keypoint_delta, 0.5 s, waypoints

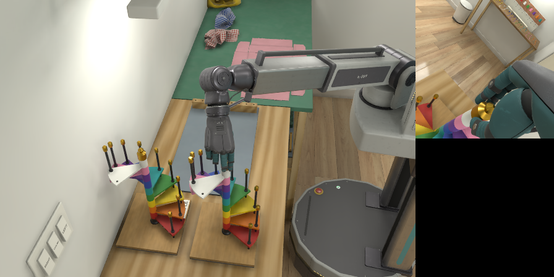R 18 817 806, 1 100 0, 6 0 -100, 19, tips 16 29 122, 23 63 123, 6 64 123, -8 31 76, -18 32 68. Base. Camera 1966, -3 67 74, 100 4 0

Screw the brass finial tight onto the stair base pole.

R499500499514500481489500517t500508498i500496499m500495498r500498493l502498492 B500500500
